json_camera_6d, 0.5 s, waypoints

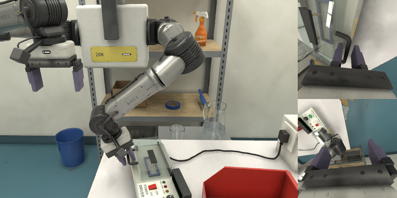R -225 -36 568, 2 92 40, -100 0 4, 94. L -73 202 790, 43 79 43, -88 47 1, 24. Camera 569, -2 -92 -40
{"right": {"position": [-0.225, -0.036, 0.568], "rotation": [-0.038, 0.396, -0.917, -0.999, -0.001, 0.041], "gripper": 0.094}, "left": {"position": [-0.073, 0.202, 0.790], "rotation": [0.196, 0.388, -0.901, -0.882, 0.471, 0.011], "gripper": 0.024}}

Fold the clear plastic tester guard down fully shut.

{"right": {"position": [-0.224, -0.035, 0.568], "rotation": [-0.038, 0.396, -0.917, -0.999, 0.000, 0.041], "gripper": 0.094}, "left": {"position": [-0.084, 0.163, 0.774], "rotation": [0.192, 0.390, -0.901, -0.883, 0.468, 0.014], "gripper": 0.024}}
